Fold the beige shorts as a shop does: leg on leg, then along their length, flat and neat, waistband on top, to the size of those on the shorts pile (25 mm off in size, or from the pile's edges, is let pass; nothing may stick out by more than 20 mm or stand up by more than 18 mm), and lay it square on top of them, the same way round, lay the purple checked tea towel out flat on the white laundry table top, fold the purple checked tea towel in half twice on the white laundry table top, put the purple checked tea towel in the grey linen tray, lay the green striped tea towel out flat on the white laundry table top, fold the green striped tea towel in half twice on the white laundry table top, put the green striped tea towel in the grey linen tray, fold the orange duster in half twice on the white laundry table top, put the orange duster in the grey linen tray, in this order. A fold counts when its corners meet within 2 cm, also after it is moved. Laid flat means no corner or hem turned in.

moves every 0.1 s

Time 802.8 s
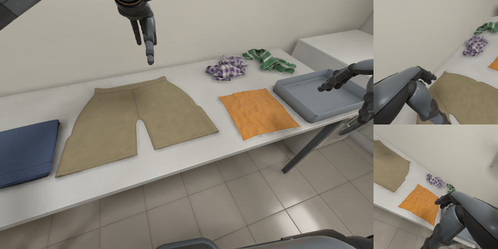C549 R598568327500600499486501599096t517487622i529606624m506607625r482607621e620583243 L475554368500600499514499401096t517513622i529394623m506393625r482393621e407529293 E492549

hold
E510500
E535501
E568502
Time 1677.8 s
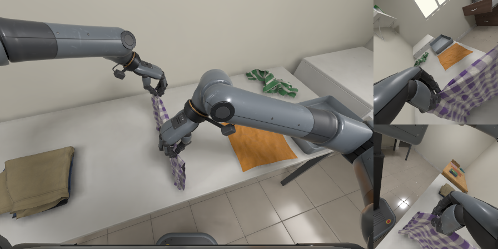C552 R494608311500600500405500469000t517546620i525558624m506558623r487555621e598575294 L472607376500600500405500469000t518457620i525441624m506442624r487445621e406527300 E500552

R517495505500501500500 L518495506500501500500e514497508
R519496506 L519496506
R520496506 L521496506
R521496506 L522496507
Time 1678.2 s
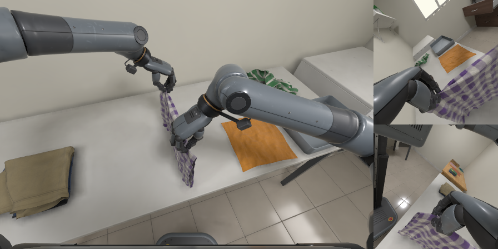C552 R501606313500600500405500469000t517546620i525558624m506558623r487555621e604572290 L480605378500600500405499470000t518457620i525441624m506442624r487445621e412526303 E500552

R523497507 L524496507
R525497508 L525497508
R526497508500500499500 L526497509e521500509
R527498509 L527498509e523502510
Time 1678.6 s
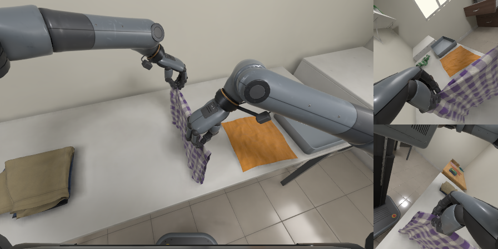C552 R513605317500600500405500469000t517546620i525558624m506558623r487555621e610569284 L492604382499600499405499470000t518457620i525441624m506442624r487445621e420527308 E500552

R527499509 L527498509e523503509
R525499508 L525499508
R522499507 L522499507
R517499505 L516500505
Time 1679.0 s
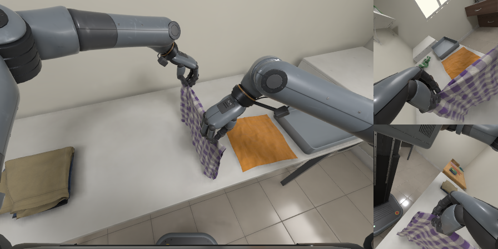C552 R524604320500600500405500470000t517546620i525558624m506558623r487555621e615566278 L503604385499600499405499470000t518457620i525441624m506442624r487445621e430529311 E500552

R511499504 L511499503
R505500501 L506499502
hold
R500500500
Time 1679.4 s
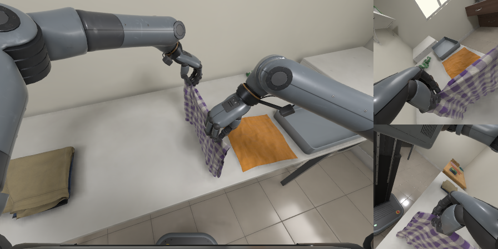C552 R526604321501600500405501469000t517546620i525558624m506558623r487555621e616565276 L505604386500600500405499470000t518457620i525441624m506442624r487445621e433530312 E500552

hold
hold
hold
hold
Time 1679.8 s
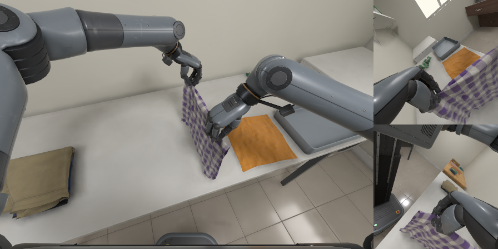C552 R526604321501600500405501469000t517546620i525558624m506558623r487555621e616565276 L505604386500600500405500470000t518457620i525441624m506442624r487445621e432530312 E500552

hold
hold
hold
hold
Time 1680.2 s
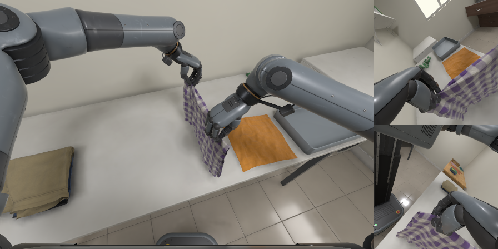C552 R526604321501600500405501469000t517546620i525558624m506558623r487555621e616565276 L505604386500600500405500470000t518457620i525441624m506442624r487445621e432530312 E500552

hold
hold
hold
hold
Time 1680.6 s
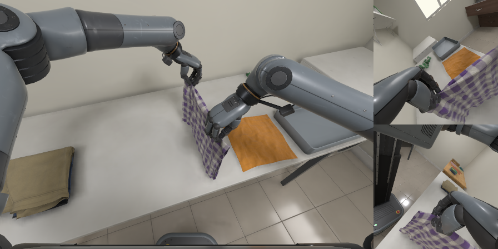C552 R526604321501600500405501469000t517546620i525558624m506558623r487555621e616565277 L505604386500600500405500470000t518457620i525441624m506442624r487445621e432530312 E500552

hold
hold
hold
hold
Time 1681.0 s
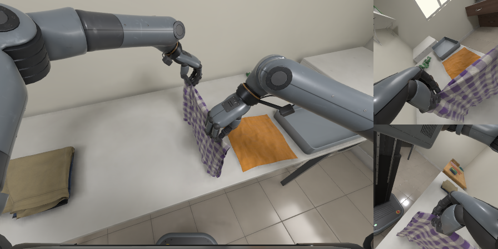C552 R526604321501600500405501469000t517546620i525558624m506558623r487555621e616565276 L505604386500600500405500470000t518457620i525441624m506442624r487445621e432530312 E500552

hold
hold
hold
hold
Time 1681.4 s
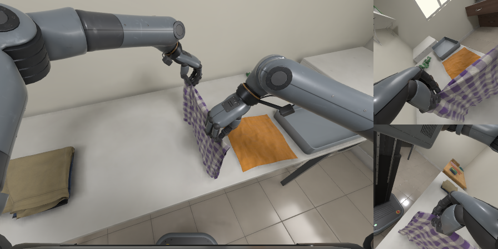C552 R526604321501600500405501469000t517546620i525558624m506558623r487555621e616565276 L505604386500600500405500470000t518457620i525441624m506442624r487445621e432530312 E500552

hold
hold
hold
hold
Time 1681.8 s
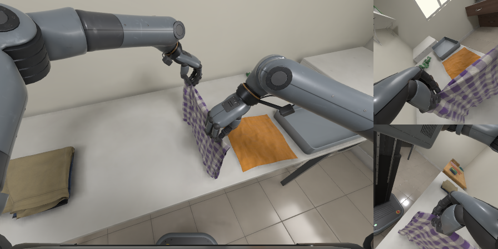C552 R526604321501600500405501469000t517546620i525558624m506558623r487555621e616565276 L505604386500600500405500470000t518457620i525441624m506442624r487445621e432530312 E500552

hold
hold
hold
hold
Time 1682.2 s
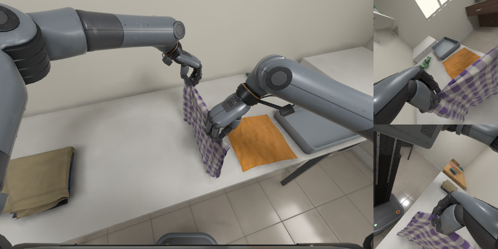C552 R526604321501600500405501469000t517546620i525558624m506558623r487555621e616565276 L505604386500600500405500470000t518457620i525441624m506442624r487445621e432530312 E500552

hold
hold
hold
hold
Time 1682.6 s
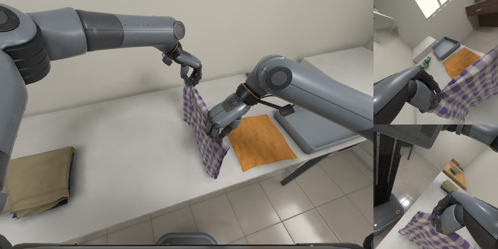C552 R526604321501600500405501469000t517546620i525558624m506558623r487555621e616565276 L505604386500600500405500470000t518457620i525441624m506442624r487445621e432530312 E500552

hold
R499500499 L499500499
R496502498 L496502498
R491504497501501499500 L492504497501500499500
R486506495 L488507496501501497500
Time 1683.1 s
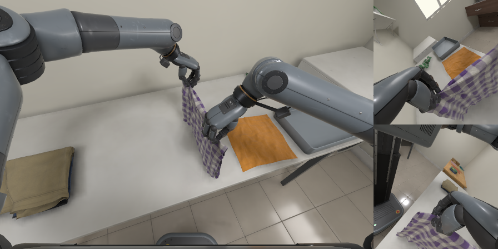C552 R523606320502600500405502470000t517546620i525558624m506558623r487555621e615566277 L503605385501600501405501470000t518457620i525441624m506442624r487445621e430530312 E500552

R482508493501500498500 L484508494501501497500
R481509493502500497500 L482510493501500496500e482500495
R481510493502500496500 L482510493501500496500e481502494
R482511492501500496500e489504513 L482511493501500496500e479507494
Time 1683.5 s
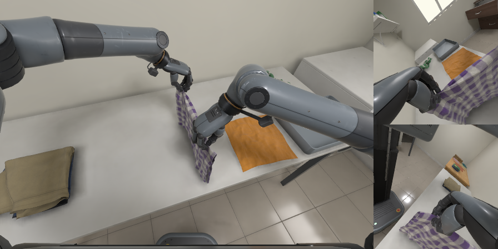C552 R516610317507600502405507470000t517546620i525558624m506558623r487555621e612569282 L496609382507600502405507470000t518457620i525441624m506442624r487445621e422531309 E500552

R482511492501500496500 L482512493501500495500e478509493
R482512493502500495500 L482512494502500495500
R482513494502500495500 L482513493502500495500
R483513494502500495500 L483513493501500495500
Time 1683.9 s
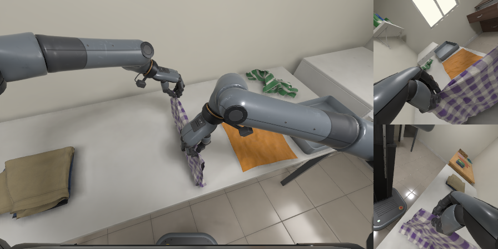C552 R508616315514599505406515470000t517546620i525558624m506558623r487555621e606572288 L488615380514599505406515470000t518457620i525441624m506442624r487445621e413535306 E500552

R484513493502500495500 L483514494501500495500t502482492
R484514494502500495500 L484514494502500495500
R484515494502500495500 L484515494502500494500
R485515494502500495500 L484515494501500494500r500501500
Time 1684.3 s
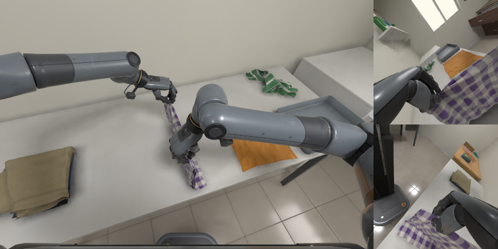C552 R501622312523597507407524471000t517546620i525558624m506558623r487555621e598575293 L481621377523597507407524471000t518457621i525440624m506441624r487445621e404543302 E500552

R485515494502500495500 L484516494501500495500i499515495m500508497
R485515494502500495500 L485516494502500495500e484523488
R485515494502500495500 L485516494502500495500e484525486
R484515494502500495500 L484515494502500495500t502481491i499515494r500501500e487526487
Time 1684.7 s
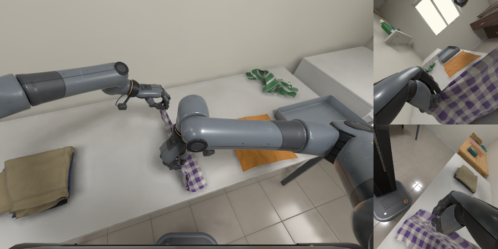C552 R495629310530595510410532472000t517546620i525558624m506558623r487555621e590579298 L475628375530595510409531471000t518457621i525441624m506442624r487446621e398552297 E500552

R484515494502500495500 L484515494502500494500t502480491m500508497e489524487
R485515494502500495500 L485516493501500494500e490523486
R485515494502500495500 L485515494501500495500e491525485
R485515494501500495500 L485516494502500495500i499516494r500501500e493527485
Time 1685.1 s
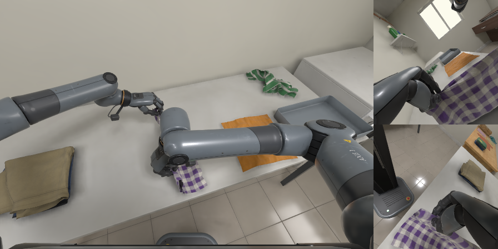C552 R488636307538592512413540473000t517546620i525558624m506558623r487555621e580582301 L468635372538592512412540472000t518457621i525441624m506442624r487447621e393563291 E500552

R485515494501500495500 L485516494502500494500e495526485
R485515494502500495500 L485516494501500494500e497523487
R485516494502500495500 L485516494501500495500m500509496e498522487
R485516494502500496500 L485516494502500495500t502479490e499523486
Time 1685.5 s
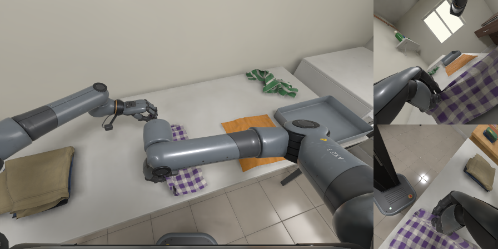C552 R482642305546588514416548474000t517546620i525558624m506558623r487555621e570584303 L462641370545588514416548473000t518457621i525441625m506442624r487447621e391574285 E500552

R485515494502500495500 L486516493502501495500e501524487
R485515494502500495500 L485516493502500495500e503524489
R485515494502499495500 L485516494502500495500e504520490
R485516494502500495500 L485516494501500495500e506519491
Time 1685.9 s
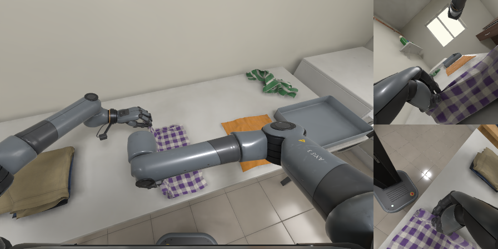C552 R475649302553583517420555475000t517546620i525559624m506558623r487555621e559586304 L455648367552584517420555475000t518457621i525441625m506442624r487447621e392583279 E500552

R485516494502500496500 L485516494501500495500e507520492
R485515495501500496500 L485516494501500495500
R485515495501500495500 L486516494502500495500
R485515494502500495500 L485515494502500495500
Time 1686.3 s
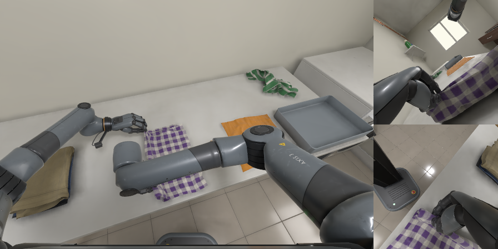C552 R469656300559579519425562476000t517546620i525559624m506558623r487555621e547588302 L449655365559579519425562477000t518457621i525441625m506442624r487447621e395591277 E500552

R484515494502500496500 L485515494501500495500
R484515494502500496500 L484515494501500496500e513513501
R484514494501500497500e474497494 L484514494501500496500e513511502
R484513493501500497500e474497494 L484514493501500496500
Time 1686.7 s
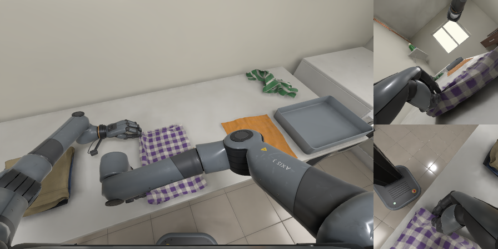C552 R462663298564574520429567478000t517546620i525559624m506558623r487555621e535589299 L441662362564574520429567478000t518457621i525441625m506442624r487447621e400596277 E500552

R484512493501500497500 L484512494501500497500
R484511494501499498500 L485511495501500497500
R486509495501499498500 L487509495
R490507496 L491507496500500499500
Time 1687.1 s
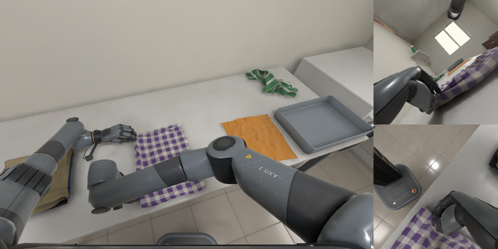C552 R455667295567571522432570479000t517546620i525559624m506558623r487555621e525589295 L435666360567571521432570479000t518457621i525441625m506442624r487447621e405597281 E500552

R494504497 L494504497500500499500
R497502499500500500500 L497502498
hold
hold
hold
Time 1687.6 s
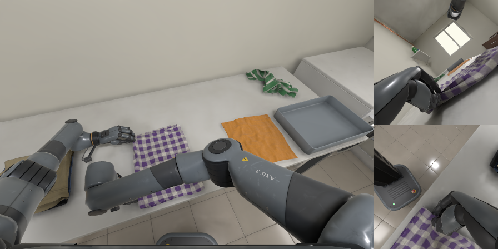C552 R454668295567571522432570479000t517546620i525559624m506558623r487555621e523589293 L434667360567571522432570479000t518457621i525441625m506442624r487447621e407596283 E500552

hold
R503494500 L502494502
R505488502 L505488503
R508482503 L508482503
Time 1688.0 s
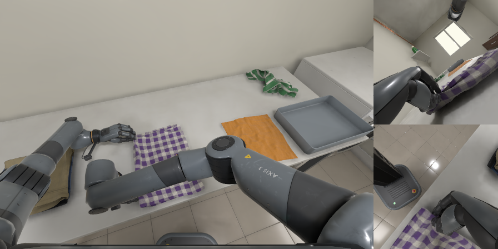C552 R455664295567571522432570479000t517546620i525559624m506558623r487555621e524589294 L436663360567571521432570478000t518457621i525441625m506443624r487447621e404596280 E500552

R511478504 L510478504
R512477504e512486515 L512476505
R512477505500500499500e510479517 L513477505501501499500
R513477505e511482515 L513478505
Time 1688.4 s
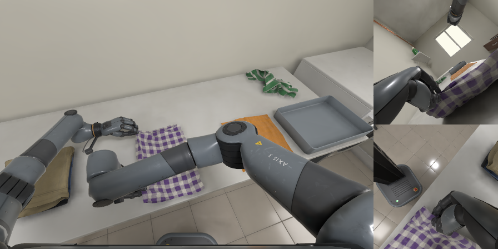C552 R461654297567571522432570479000t517546620i525559624m506558623r487555621e530583301 L441653363568571521432571479000t518457621i525441625m506443624r487447621e398595275 E500552

R514478504 L514478505e493499492
R515478504r500499500 L514478504
R516479504 L515478504
R516479505 L516478505
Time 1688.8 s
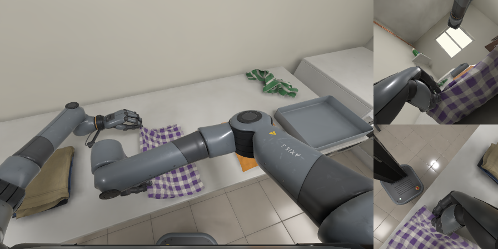C552 R467645299567571522432570479000t517546620i525559624m506558623r487554621e537579306 L447644365568571521433571480000t518457621i525441625m506443624r487447621e395594272 E500552

R516480506 L517480506
R517480506 L517481506
R517480505 L517480506
R518480505 L518480506
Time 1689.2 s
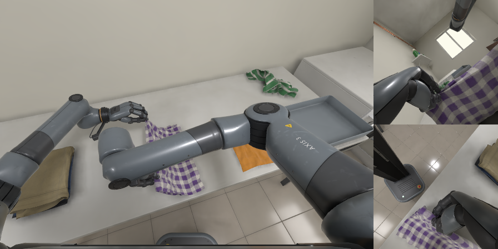C552 R475636302567571522432570479000t517546620i525559624m506558623r487554621e546575309 L455635367568570521433571480000t518457621i525441625m506443624r487447621e394592272 E500552

R518481505 L519481506e497492504
R518481506 L519481506
R519482506 L518481506
R519482506 L518482506
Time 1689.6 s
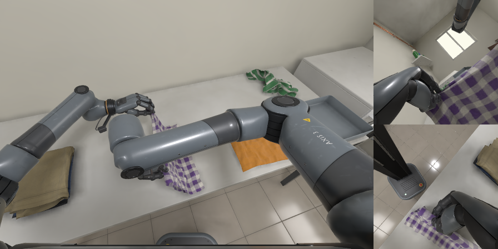C552 R483627304567571522432570478000t517546620i525559624m506558623r487554621e554572311 L463627370568570521433571479000t518457621i525441625m506443624r487447621e393589275 E500552

R519483506 L519483506
R519482506 L520482506
R520482506 L520482506500499500500
R520482506e519479503 L520481506
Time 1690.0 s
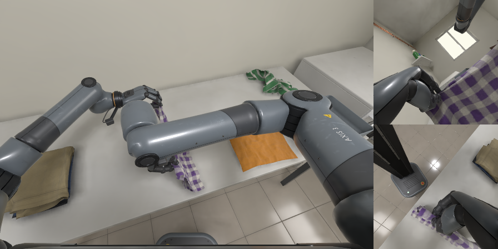C552 R492620307567571522432570479000t517546620i525559624m506558623r487554621e563568311 L472619372568571521433571479000t518457621i525441625m506443624r487447621e394588278 E500552

R520482506e519474503 L519481507
R520481506e519478501 L520482507
R520482506e519487498 L520482506
R521483506 L521482507
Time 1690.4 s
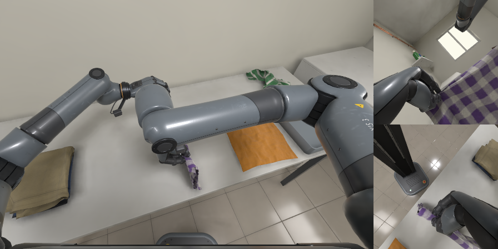C552 R501612310567571522432570478000t517546620i525559624m506558623r487554621e572559311 L481611375568570521433571479000t518457621i525441625m506443624r487447621e395585282 E500552

R521484507 L521484507
R522486507 L522486507e506492513
R522488507 L522487507
R522491507 L522490507
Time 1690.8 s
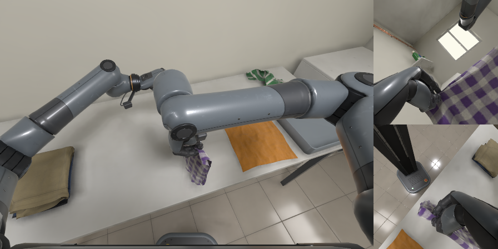C552 R510606313567571521432570478000t517546620i525559624m506558623r487554621e582556309 L490605378568570521433571479000t518457621i525441625m506443624r487447621e398582288 E500552

R522493507 L522492507
R523494507 L523494507
R524495507 L524495508
R524496507 L524496508
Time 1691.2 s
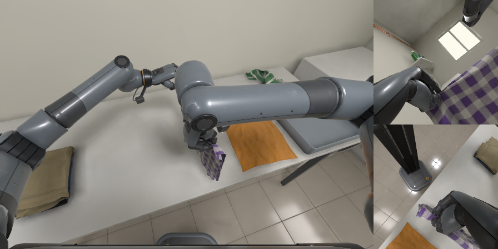C552 R519604316567571521432570478000t517546620i525559624m506558623r487554621e591554304 L500603381568570521433571479000t518457621i525441625m506443624r487447621e404581293 E500552

R524496508 L524496508e515495514
R525496508 L524496508e515494513
R525497507 L525496508e517496513
R526497508 L526497508
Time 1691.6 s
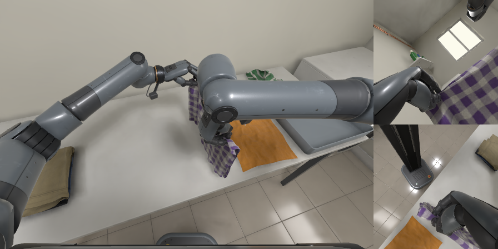C552 R532602320567571521432570478000t517546620i525559624m506558623r487554621e601551298 L512601385568571521433571479000t518457621i525441625m506443624r487447621e411579299 E500552

R526497508500500499500 L525498508
R524498507 L523499508
R520499506 L520499507
R515500505 L515499505
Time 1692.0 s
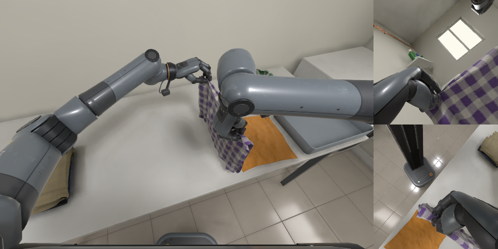C552 R542601323567571521433571478000t517546620i525559624m506558623r487554621e607549291 L522601388568571521433571479000t518457621i525441625m506443624r487447621e420579303 E500552

R510500503 L510499503
R505499501 L505500501
hold
L499499500
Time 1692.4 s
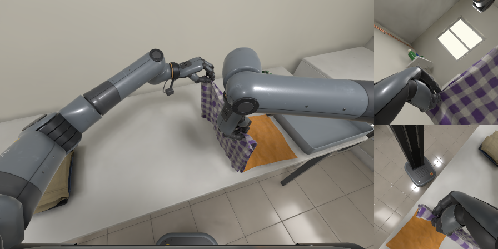C552 R544601323568571521433571478000t517546620i525559624m506558623r487554621e609549289 L524601389568571521433571479000t518457621i525441625m506443624r487447621e422579304 E500552

hold
hold
hold
hold
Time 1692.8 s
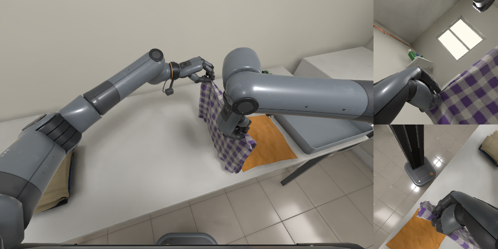C552 R544601323568571521433571478000t517546620i525559624m506558623r487554621e609549289 L524600389568571521433571479000t518457621i525441625m506443624r487447621e422579304 E500552

hold
hold
hold
hold
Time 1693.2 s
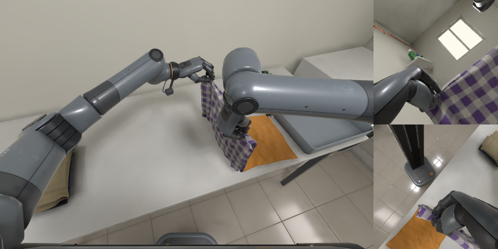C552 R544601323568570521433571478000t517546620i525559624m506558623r487554621e609549289 L524600389568570521433571479000t518457621i525441625m506443624r487447621e422579304 E500552

hold
hold
hold
hold
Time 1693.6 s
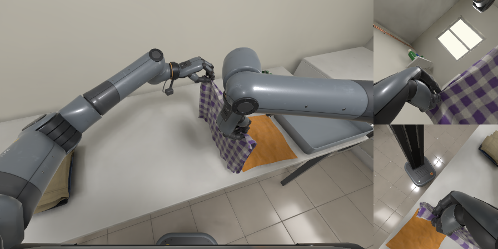C552 R544601323568571521433571478000t517546620i525559624m506558623r487554621e609549289 L524601389568571521433571479000t518457621i525441625m506443624r487447621e422579304 E500552

hold
hold
hold
hold
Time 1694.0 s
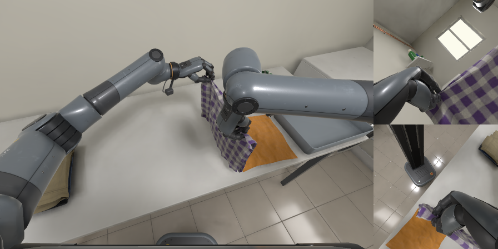C552 R544601323568571521433571478000t517546620i525559624m506558623r487554621e609549289 L524601389568571521433571479000t518457621i525441625m506443624r487447621e422579304 E500552

hold
hold
hold
hold
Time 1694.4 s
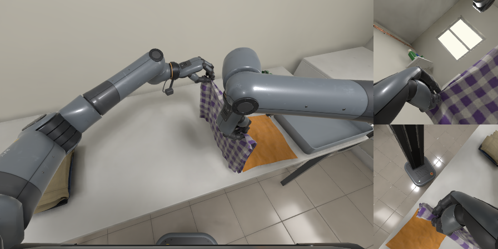C552 R544601323568571521433571478000t517546620i525559624m506558623r487554621e609549289 L524600389568571521433571479000t518457621i525441625m506443624r487447621e422579304 E500552

hold
hold
hold
hold
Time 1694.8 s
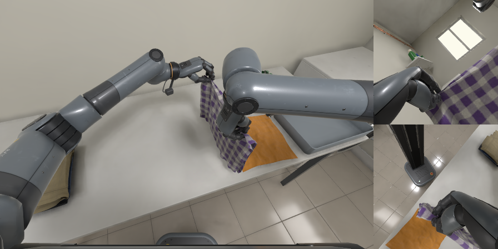C552 R544601323568571521433571478000t517546620i525559624m506558623r487554621e609549289 L524600389568571521433571479000t518457621i525441625m506443624r487447621e422579304 E500552

hold
hold
hold
hold
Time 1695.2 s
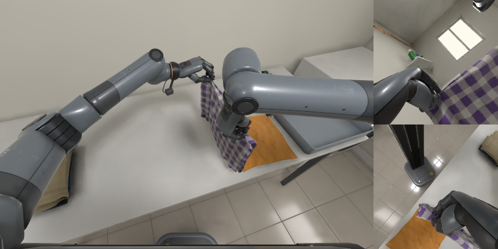C552 R544601323568571521433571478000t517546620i525559624m506558623r487554621e609549289 L524600389568571521433571479000t518457621i525441625m506443624r487447621e422579304 E500552

hold
hold
hold
hold
hold
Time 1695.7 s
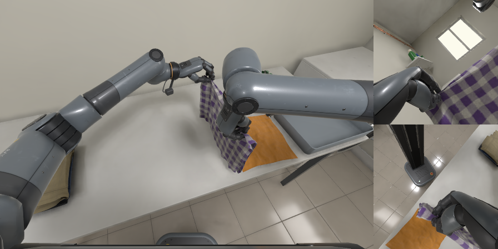C552 R544601323568571521433571478000t517546620i525559624m506558623r487554621e609549289 L524600389568571521433571479000t518457621i525441625m506443624r487447621e422579304 E500552

R498503499 L498503499
R496507499 L496507499
R494511498 L494511498
R492512497501500500500 L492512498e496504496
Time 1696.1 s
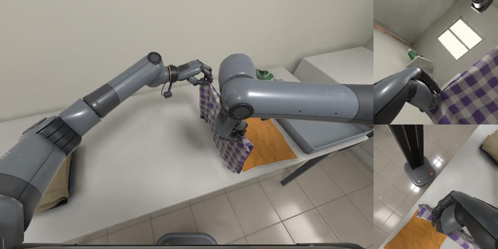C552 R542605323568570521433571479000t517546620i525559624m506558623r487554621e608550290 L522604388568571521433571479000t518457621i525441625m506443624r487447621e422581303 E500552

R490511497 L490512497
R489510496 L489510496
R488508496 L489507496
R487506496 L488505496
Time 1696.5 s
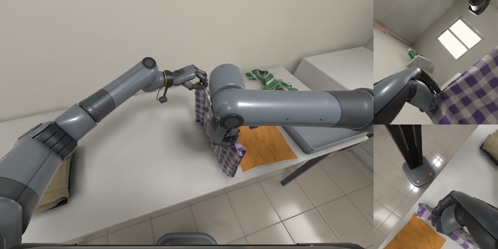C552 R537609321568570522433571479000t517546620i525559624m506558623r487554621e605554293 L517608387568570521433571479000t518457621i525441625m506443624r487447621e419583301 E500552

R486504495 L486505495
R486503495 L485504495
R485503495 L485503495
R485504495500500501500 L484504495
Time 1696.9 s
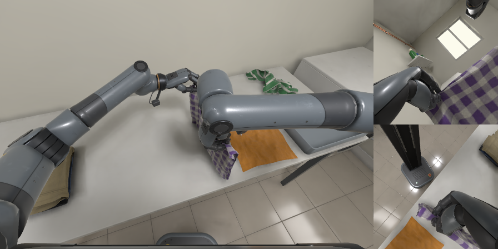C552 R530611319568570522433571479000t517546620i525559624m506558623r487554621e601556297 L510610385568570521433571479000t518457621i525441625m506443624r487447621e415585298 E500552

R485504495e489502508 L485504494
R485504495e487501509 L485504495
R485504495 L486504495
R486505495 L486505495e490499494
